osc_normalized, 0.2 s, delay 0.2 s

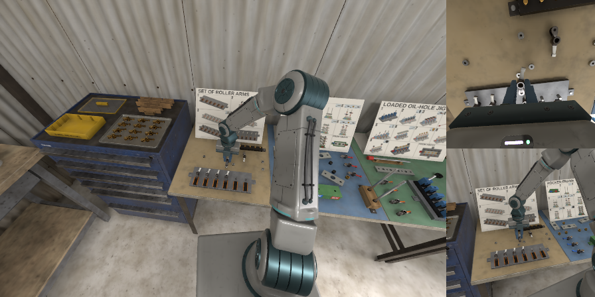R 542 82 69, 0 0 -100, -25 -97 0, 16. Base. Head -4 48. Camera 2 145 756, 67 -5 -74, -7 -100 0

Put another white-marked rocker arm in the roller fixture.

[-0.144, -0.060, -0.031, 0.001, 0.001, 0.010, 0.89, 0.000, 0.000, 0.000, 0.000, 0.000]
